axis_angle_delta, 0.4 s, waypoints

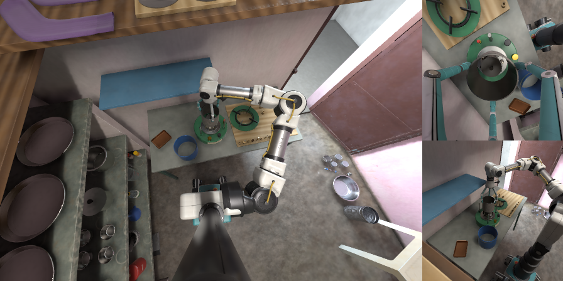R 561 -46 276, 0 0 -100, -61 79 0, 114, tips 0 -63 199, 54 32 200, -55 33 199. Base. Camera 54 -11 1077, 36 -3 -93, -9 -100 0

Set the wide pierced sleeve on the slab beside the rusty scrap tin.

position: -0.1 0.1 5.0; rotation: -0.52 0.85 -0.07 0.1; gripper: 9.9; thumb: 0.0 2.1 0.0; index: -2.4 -1.5 -0.1; middle: 2.6 -1.7 -0.1
base: 0.0 0.0 0.0
